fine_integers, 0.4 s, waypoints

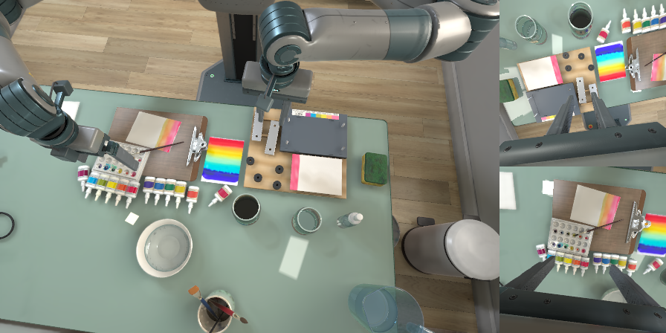R 685 -248 151, -1 0 -100, 5 100 0, 128. L 541 156 201, -1 0 -100, -7 -100 0, 40. Base. Camera 863 145 770, -31 -5 -95, -12 99 -1
68543,-24781,15131,-726,-31304,-22,12800,54100,15576,20089,31386,-1122,-199,4012,0,0,0

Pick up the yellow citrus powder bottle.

73112,-29790,9731,-1541,-31351,2,12800,68704,3036,20088,31200,-3767,18,4012,-1,-14,-4
